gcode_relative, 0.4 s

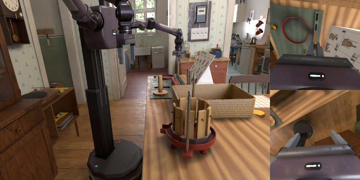R 392 -348 337, 0 0 -100, 0 -100 0, 110. L 449 621 164, 0 0 -100, 94 35 0, 9. Base. Camera 777 -1074 447, -42 85 -31, 90 42 -6

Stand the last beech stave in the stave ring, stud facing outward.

T1 G91 G1 X0.0 Y-0.3 Z-0.1
T2 G91 G1 X31.1 Y-99.5 Z23.1 A0.3 B-0.1 C-1.8 S0.0
